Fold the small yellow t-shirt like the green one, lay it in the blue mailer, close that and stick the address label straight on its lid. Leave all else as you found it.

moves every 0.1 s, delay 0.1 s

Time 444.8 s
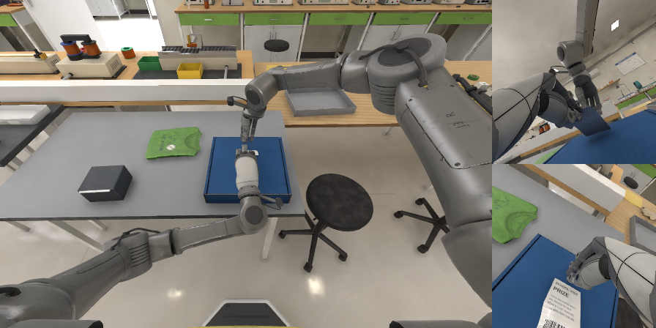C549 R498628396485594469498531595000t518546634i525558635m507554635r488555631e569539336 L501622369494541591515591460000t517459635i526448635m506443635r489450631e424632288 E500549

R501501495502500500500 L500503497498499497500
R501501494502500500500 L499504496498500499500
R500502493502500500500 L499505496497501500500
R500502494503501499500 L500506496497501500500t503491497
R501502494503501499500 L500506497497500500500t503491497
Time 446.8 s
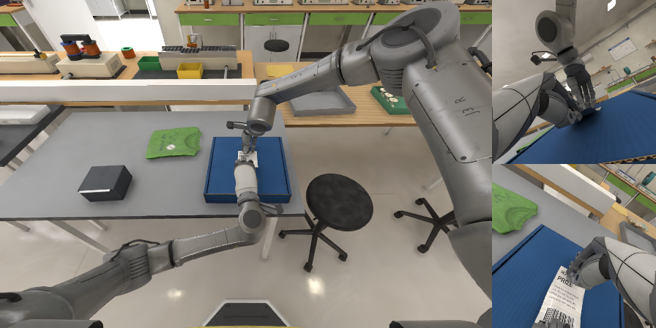C549 R499635387486598486500514599000t518546634i525558635m507554635r488555631e567529335 L501633365498557582519581444000t517459635i526448635m507444635r489448631e425636282 E500549

R500500498 Lt504490497
R501501497501500500500 Lt504490497
R501502497 Lt504490497
R501502497502500500500 Lt504490497r500502499
R501502496 Lt504490497
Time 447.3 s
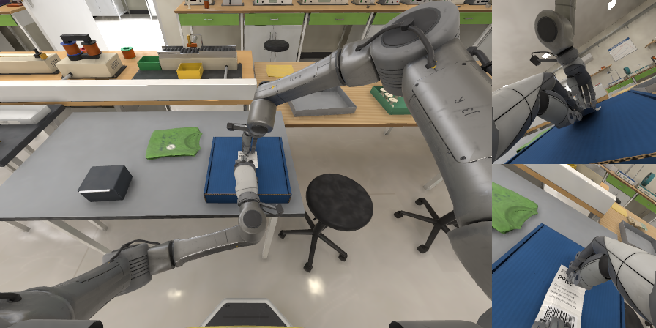C549 R500636387486598487500513599000t518546634i525558635m507554635r488555631e567529335 L501633365498557582519581444000t517459635i526448635m507444635r489448631e425636282 E500549

R501501496502500500500 Lt504490497i498506498
R501502496 Lt504490497
Lt504490497m500502499
Lt504490497
Lt504490497
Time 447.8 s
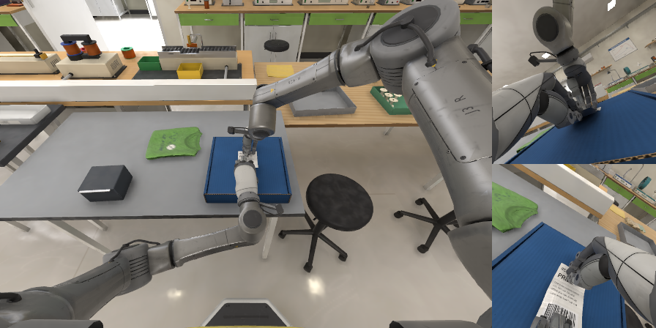C549 R500637386486599489500511599000t518546634i525558635m507554635r488555631e566528335 L501633365498557582519581444000t517459635i525449635m507444635r489448631e425636282 E500549

Lt504490497i498505498
Lt504490497
R500503499 Lt504490497
R500504499 Lt504490497
R500505498 Lt504490497
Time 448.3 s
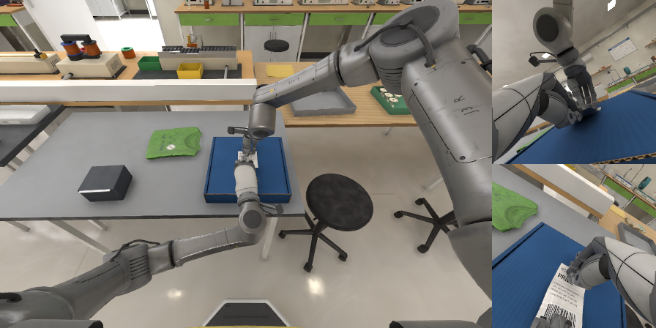C549 R500637386486599490500511599000t518546634i525558635m507553634r488555631e566529335 L501633365498557582519581444000t517459635i525449635m507444635r489448631e425636282 E500549

R500505498500500500500m500501501 Lt504490497
R500506498 Lt504490497
Lt504490497r500502499
Rm500501501 Lt504490497
R500507497 Lt504490497
Rt501503499 Lt504490497
Rm500502501 Lt504490497
Lt504490497
Lt504490497
R500506497t501503499 Lt504490497
Ri500499500 Lt504490497
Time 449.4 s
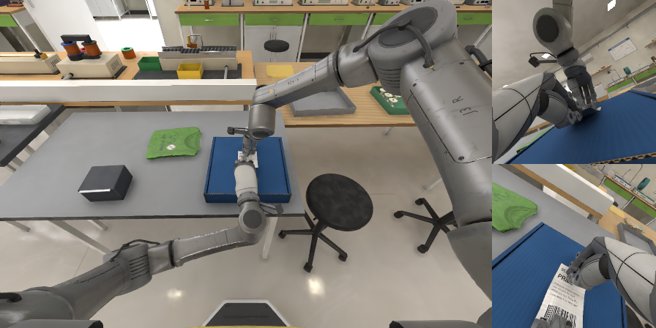C549 R500637387486599490500510600000t518546634i524557635m506552633r488554631e566529335 L501633365498557582519581444000t517460635i525449635m507444635r489448631e425636282 E500549

Lt504490497i498504498
R500507497t501502499 Lt504490497
Lt504490497
Lt504490497
Lt504490497i500503499
Lt504490497r500502499
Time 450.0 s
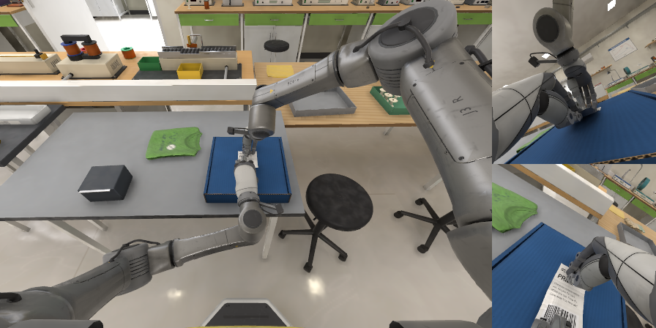C549 R500637387486599490501510600000t518545634i524556635m506552633r489554631e566529335 L501633365498557582519581444000t517460635i524449634m507444635r489448631e425636282 E500549

Lt503492498i500502499m500501500
Lt501497500i499501500r500501500
Lt500501500i499500500m500499500r500499500
Li500499501
Lt500501500i500498501m500498500r500498500
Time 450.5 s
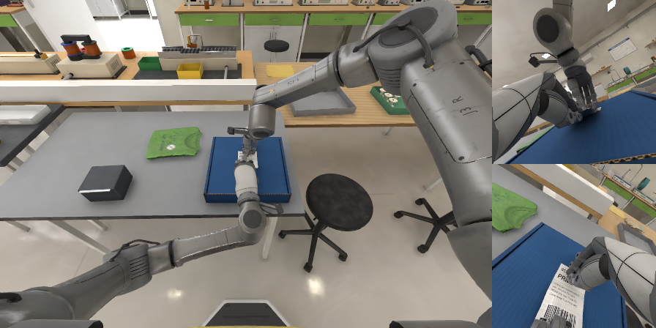C549 R500637387486599490501510600000t518545634i524556635m506552633r489554631e566529335 L501633365498557582519581444000t517461635i524449635m507444635r489448631e425636282 E500549

Lt500501500m500498500r500498500
Lt500503500i499497501m500497500r500496500
Lt499506499i500489502m500493500r500491500
Lt499510498i500486501m500491500r500488500
Lt499509498i501488500r500490501
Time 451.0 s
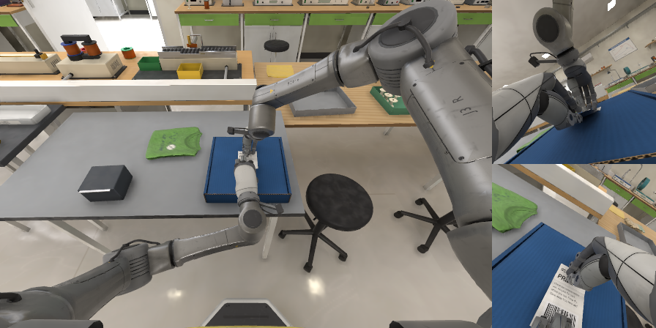C549 R500637387486599490501510600000t518545634i524556635m506552633r489554631e566529335 L501633365498557582519581444006t516464635i524444636m507440635r489443630e425636282 E500549

Lt499507499i501493498r500493501
Rm500502502
hold
R501506498 Lt500501500
Lt500500501
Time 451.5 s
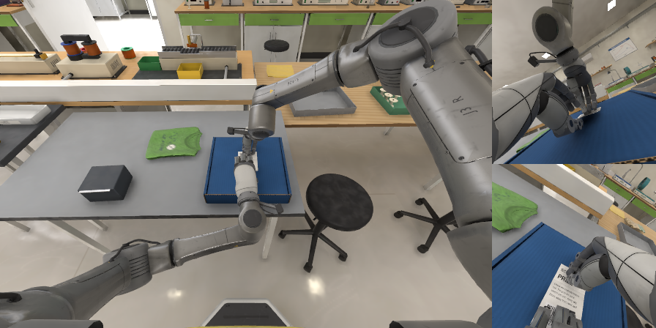C549 R500637386486599490500510599000t518544634i524555634m506552633r489554630e566529335 L501633365498557582519581444023t515472633i525433635m507433635r489432631e425636282 E500549

Lt500499500
Ri501501501 Lt500498500
Rt501503499 Lt500498500
L500499498t500498500
R500506497i500502500 L500499496
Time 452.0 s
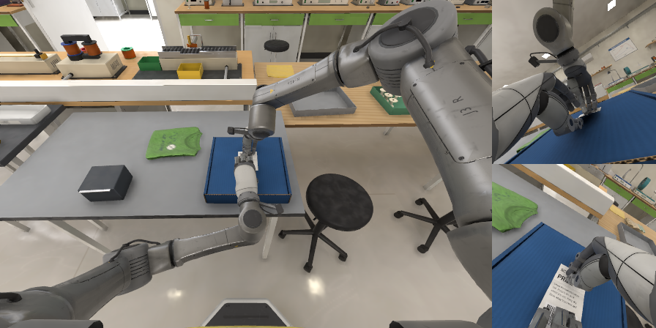C549 R500637386486599490500510599000t518544634i525555635m506552633r489554630e566529335 L501633365498557582519581444022t515471634i525432635m507433635r489432631e425636282 E500549

Rt501503498 L500499496t500498500
L500499497
L500499497t500498500
L500499496t500498500
Rt500502500 L500499496
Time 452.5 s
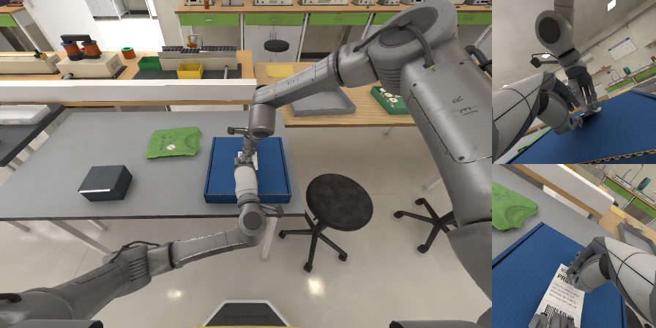C549 R500637386487599490500510599000t518544633i525556634m506552633r489554630e566529335 L501633363498557582519581444019t516468634i525432635m507433635r489432631e425636281 E500549

L500499496
L500499497
L500499497
Rt501503499
hold
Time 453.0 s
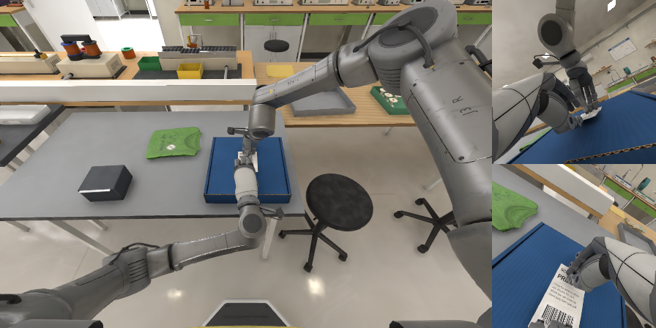C549 R500637386487599490500510599000t518544634i525556634m506552633r488554630e566529335 L501633362498557582519581444018t516467634i525432635m507433635r489432631e425637280 E500549

hold
hold
R500503497 L500499497t500502500i500498500m500497500r500498500
R500500497 L500499494
R499497497500500500500m500501501 L500498491
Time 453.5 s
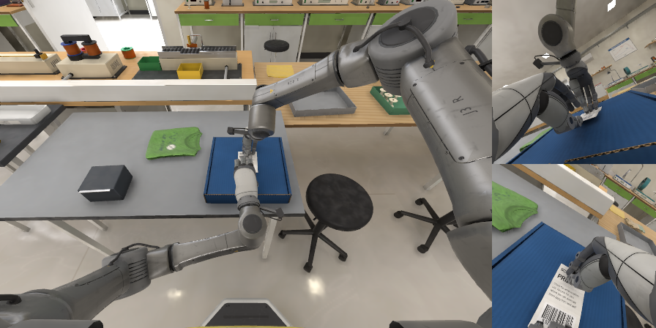C549 R500637386487599490500510599000t518545633i525556634m506552633r488554631e566529335 L501633361498557582519581444019t516467634i525432635m507432635r489432631e425637280 E500549

R499494496i500499500 L500498489t500502500i500498500m500498500r500498500e498499498
R499493495 L500497487500501501500t500502500i500498500r500498500
R499494495i500498500 L500497486500502503500r500498500
R499496494 L500498486500502504500
R499497493 L501498486500502505500
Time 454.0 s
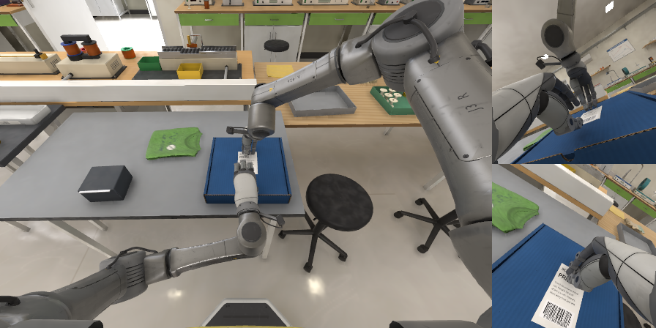C549 R500635384487599490500510599000t518545633i525557635m506553634r488555631e566527335 L501632355498557582516581444025t515470634i525429635m507429635r489428632e423637278 E500549

R499498492t500503500i499498499 L501498485500502505500
R499499491 L500498485500502505500
R499499490 L500499486500502506500
R499499490 L500499486500502505500t500501500i500499500m500499500r500499500e494499500
R499500490 L500499485500503503500
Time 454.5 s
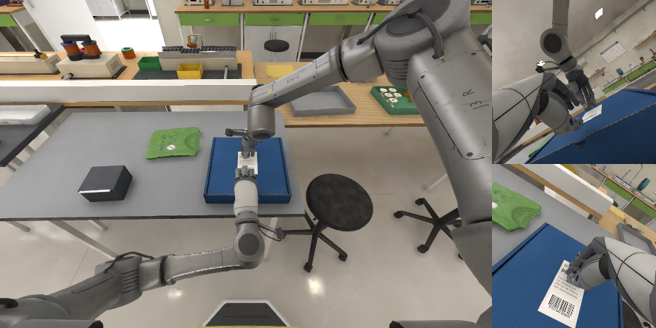C549 R499635380487599490500510599000t518546634i525557635m506553635r488555631e566525334 L501631348495557582506582443025t515470634i525429635m507429635r489428632e421638275 E500549

R499502490 L500499485500503501500i500499500
R499503491 L500500487500502500500
R500504492 L500500490500502500500
R500505495 L500500494
R500505497 L500500497
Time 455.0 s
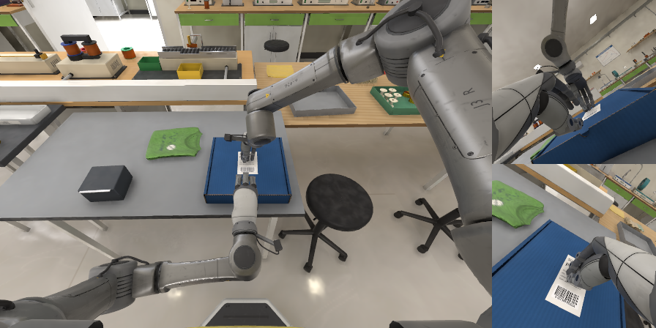C549 R499636376487599490500510599000t518546634i525557635m506553635r488555631e566525334 L502631341498557582501582443027t515471634i525428635m507428635r489427632e418638273 E500549

hold
R501501499
Rt501503499
hold
R500500499
R500502499
R500503499
R500504498
